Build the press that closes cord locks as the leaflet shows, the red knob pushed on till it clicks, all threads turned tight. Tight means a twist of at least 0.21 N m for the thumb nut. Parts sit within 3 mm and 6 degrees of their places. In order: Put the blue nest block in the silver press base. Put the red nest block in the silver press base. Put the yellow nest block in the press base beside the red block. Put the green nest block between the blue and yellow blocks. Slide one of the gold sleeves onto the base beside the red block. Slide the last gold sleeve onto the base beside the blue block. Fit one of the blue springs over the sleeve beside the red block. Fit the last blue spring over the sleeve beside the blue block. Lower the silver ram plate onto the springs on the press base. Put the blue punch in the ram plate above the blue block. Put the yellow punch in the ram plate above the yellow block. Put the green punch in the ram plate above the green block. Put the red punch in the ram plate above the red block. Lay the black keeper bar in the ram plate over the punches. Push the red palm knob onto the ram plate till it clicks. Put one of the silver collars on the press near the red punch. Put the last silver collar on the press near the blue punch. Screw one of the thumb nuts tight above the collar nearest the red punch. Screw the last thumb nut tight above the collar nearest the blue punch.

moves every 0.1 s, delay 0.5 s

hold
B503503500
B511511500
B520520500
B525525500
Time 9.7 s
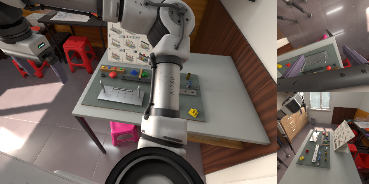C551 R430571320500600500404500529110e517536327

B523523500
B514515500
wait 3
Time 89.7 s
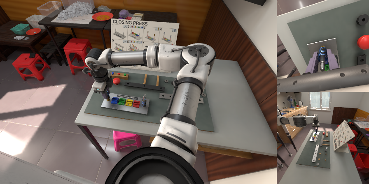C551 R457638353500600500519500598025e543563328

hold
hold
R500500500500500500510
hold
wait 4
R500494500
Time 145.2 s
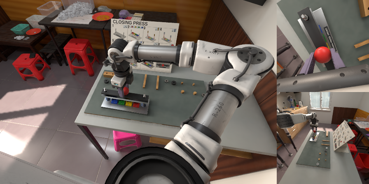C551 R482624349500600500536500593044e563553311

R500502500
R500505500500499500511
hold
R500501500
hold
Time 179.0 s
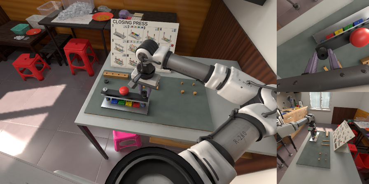C551 R506623344500600500413500550028e581570294

R498500501500559500500
R498500502500559500500
R498499502500560501500
R498499502500560501500
R499499503501560501500
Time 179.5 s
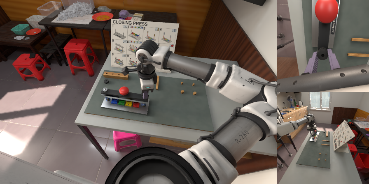C551 R506624344500600500499500600028e581567293

R499499503501560500500
R499499503501560500500
R499499503501560500500
R500499503501560500500
R500499503501560500500
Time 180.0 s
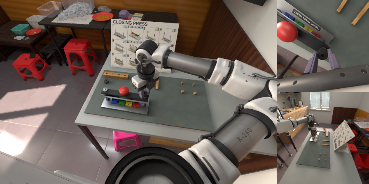C551 R506624344500600499585500552028e581561293

R500499503501559500500e496488499
R501499503501559500500
R501499503501560500500
R501499503501560499500
R501499502501556499500
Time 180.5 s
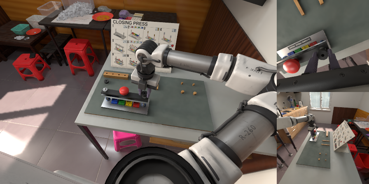C551 R506624344500600499588500453028e579554292

R501499502501537500500
R501499502500516500500
hold
hold
R501499501500500500510
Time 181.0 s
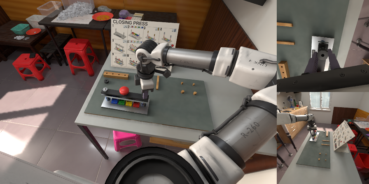C551 R506624344499600499506499400028e577547291

R501499501501500500507
hold
R501499501500499500500
R500500500500495500500
R500500500500477500500e503510502
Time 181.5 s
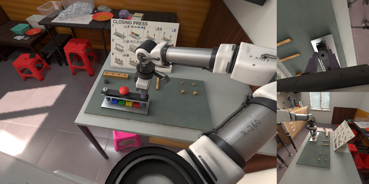C551 R506624344499600499473499404028e576544291

R500501500500457499500
R501500500500444499500
R500501500500442500500
R500500500500441500500
R500500500500441500500e504517502
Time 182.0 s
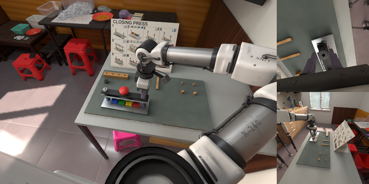C551 R506623344499600500477500403035e576544291

R500500500500441500500
R500501500500442500500
R500500500500442500500
R500500500500441500500
R500500500500441500500
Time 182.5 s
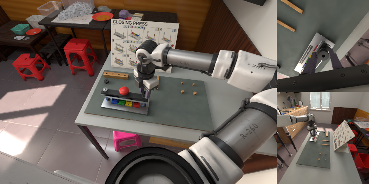C551 R506624344500600500567500425035e579551292

R500500500500442500500e502515502
R500500500500442500500
R500501500500441500500
R500501500500441500500
R500500500500441500500
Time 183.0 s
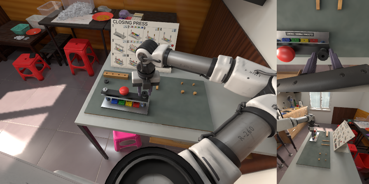C551 R506624344500600500598501517035e580558292

R500500500500442500500
R500500500500442500500
R500500500500441500500
R499500500500441500500
R499500500500441500500e501511501
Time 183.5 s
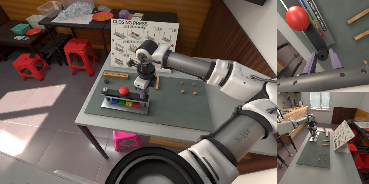C551 R506624344500600499537501593035e581564293

R500500500500442500500
R501501500500442500500
R500501500500441500500
R500500500500441500500
R500500500500441500500
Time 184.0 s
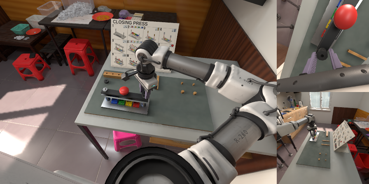C551 R506624344500600500441500581035e581568294

R500500500500442500500e501509500
R500500500500445500500
R499500500500464500500
R500500500500485500500
hold
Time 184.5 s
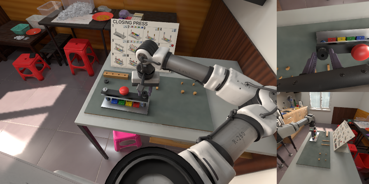C551 R506624344500600500400500492035e581572294

R500500500500500500484
hold
hold
hold
hold
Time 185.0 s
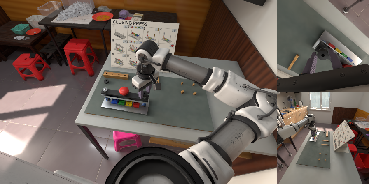C551 R506624344499600500424500435035e581575294

hold
R501500500500504500500
R501500500500523500500
R501500500500543500500
R501500500500556500500
R500500500500558500500
R500500500499559500500
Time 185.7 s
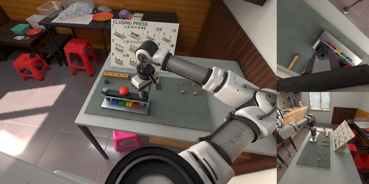C551 R506624344499600500424499435029e581575294

R500500500499559500500
R500500500500559500500e499495500
R499500500500558500500
R499500500500558500500
R499500500500559500500
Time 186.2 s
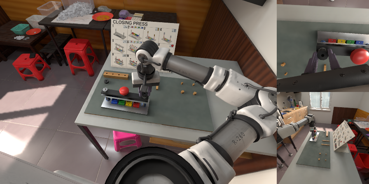C551 R506624344500600500400500499029e581572294

R499500500500559500500
R498500501500559500500
R498500501500558500500
R498500501500558500500e499494501
R498500502500559500500
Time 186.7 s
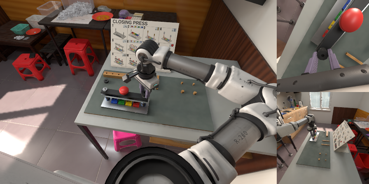C551 R506623344500600500446500584029e581568293

R498500502500559500500
R498500503501559501500
R499500503501559501500
R499500503501559500500
R499500503501558500500
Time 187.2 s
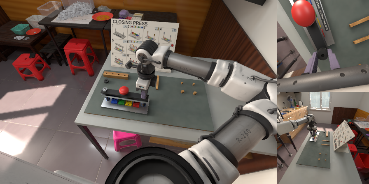C551 R506624344500600500543500590029e581564293

R499500503501558500500
R500500503501559500500
R500500503501559500500
R501500503501559500500
R501500503501559500500e496488499
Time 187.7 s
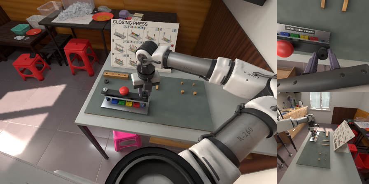C551 R506624344500600499599500510029e580559293

R501500503500559500500
R501500503500559500500
R501500502500555499500
R502500502500536499500
R502500501500515499500
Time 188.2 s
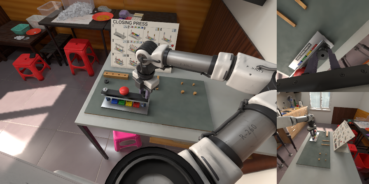C551 R506624344499600499562500421029e579553292

hold
hold
R502500501500500500510
R502500501500500500507
hold
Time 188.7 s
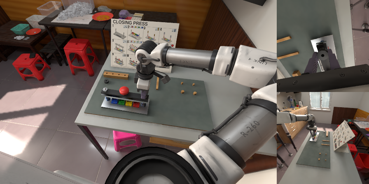C551 R506624344499600500476499403029e577546291

hold
R501500501
hold
R500500500500496500500
R500500500500477500500
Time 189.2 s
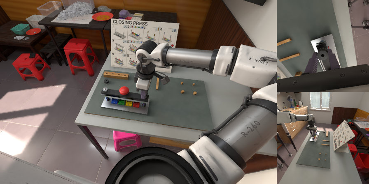C551 R506624344499600500473499404029e577546291

R500500500500457500500e504514502
R499500500500445500500
R500500500500442500500
R500500500501442500500
R500500500501442500500
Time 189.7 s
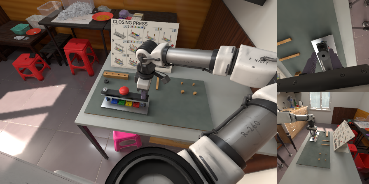C551 R506624344499600500477499403036e577546291

R500500500500442500500e503515502
R500500500500442499500
R500501500500442500500
R500500500500442500500
R501500500500442500500
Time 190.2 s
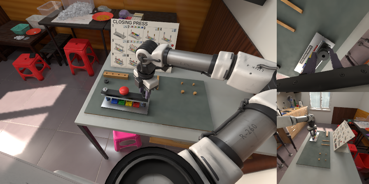C551 R506624344499600500566500425036e579553292

R500500500500442500500
R500501500500442500500
R500500500500442500500e502513501
R500500500500441500500
R500500500500441500500
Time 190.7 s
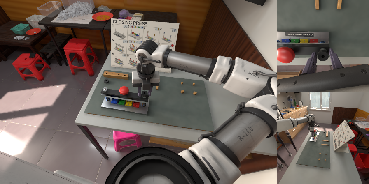C551 R506624344500600500599500515036e580559293

R500500500500442500500
R499500500500442500500
R500500500500442500500
R500500500500442500500
R500500500500442500500
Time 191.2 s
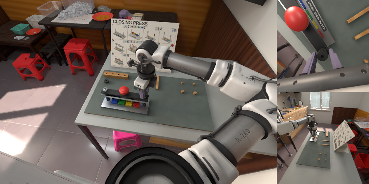C551 R506624344500600500539500592036e581564293

R500500500500442500500e501512501
R500501500500442500500
R500501500500442500500
R500501500500442500500
R500500500500442500500
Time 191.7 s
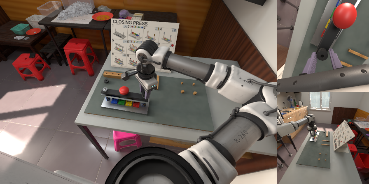C551 R506624344500600500443500582036e581568294

R500500500500442500500
R500500500500445500500e498507502
R500500500500464500500
R500500500500485500500
hold
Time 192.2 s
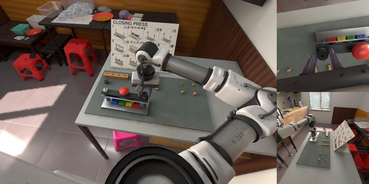C551 R506625344499600500400499496036e581573294

R500500499500500500484
hold
hold
hold
hold
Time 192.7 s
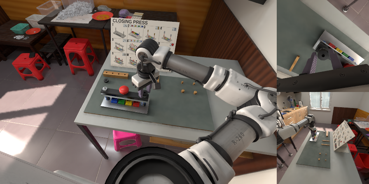C551 R506623344499600500421499438036e581573294

hold
R500500501500504499500
R500500501500523499500
R500500501500543500500
R500500501500555500500
R500500500500558500500
R500500500500559500500e501495499
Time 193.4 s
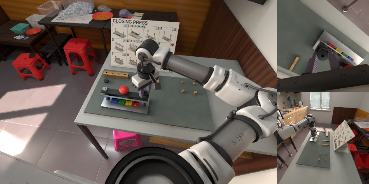C551 R506623344499600500421499439028e581573294

R500500500500559500500
R500500501500558500500
R499500501500558500500
R499500501500558500500
R499500501500558500500
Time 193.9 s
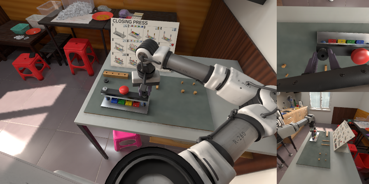C551 R506623344499600500400499502028e581571294

R499500501500558500500
R499500501499559500500
R499500501499559500500
R499500501500558500500
R499500501500558500500
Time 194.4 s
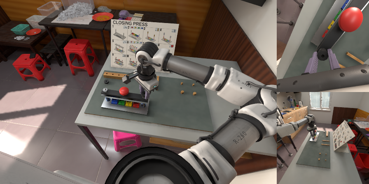C551 R506625344500600500449500586028e581570293

R499500502500558500500
R499500502500558500500e499492499
R499500502500558500500
R499500502501558500500
R500500502501558500500
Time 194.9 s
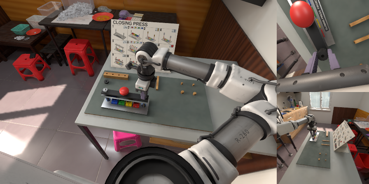C551 R506625344500600500545500589028e581565293

R500500502501558500500e499492499
R500500502500559500500
R500500502500559500500
R500500502500558500500
R500500502500558500500
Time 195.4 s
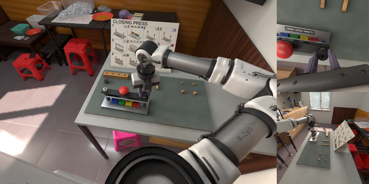C551 R506624344500600499600500510028e580559293

R500500502500558499500
R501500502500558499500
R501500502500555500500
R501499502500536500500
R501499501500515500500
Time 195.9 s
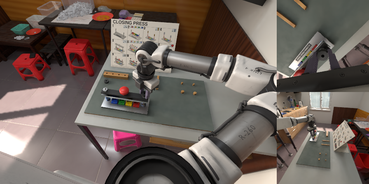C551 R506625344499600499561500421028e580555292

hold
hold
R500499501500500500510
R501499501500500500507
hold
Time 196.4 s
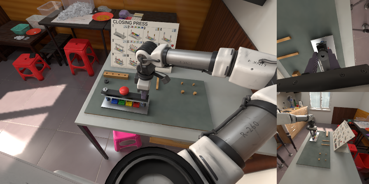C551 R506625344500600500476499403028e577548292

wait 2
R500500500
R499500500500496500500
R499500500500477500500
R500500500500457500500e504514502
R500501500500445500500
